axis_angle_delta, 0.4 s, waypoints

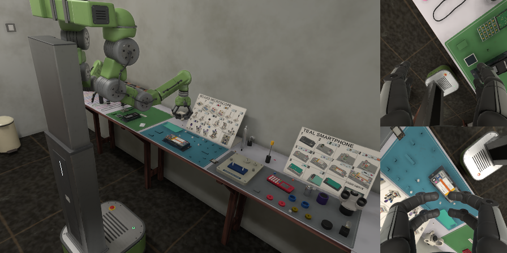R 471 -217 205, 1 2 -100, -80 60 0, 14, tips 19 -15 130, 18 15 131, -18 15 131, -18 -15 131. L 364 490 143, 0 0 -100, 81 -58 0, 126, tips 19 74 147, 18 -74 147, -18 -74 147, -18 74 147. Base. Camera -522 -1075 807, 70 56 -45, 65 -76 7

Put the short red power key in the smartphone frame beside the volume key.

right position: -0.1 0.2 0.0; gripper: 1.4; thumb: 0.0 0.0 0.0; index: 0.0 0.1 0.0; middle: 0.0 0.0 0.0; ring: 0.0 0.0 0.0
left position: -0.1 0.1 0.0; thumb: 0.0 0.0 0.0; index: 0.0 0.0 0.0; middle: 0.0 0.1 0.0; ring: 0.0 -0.1 0.0
base: 1.4 -2.4 0.0
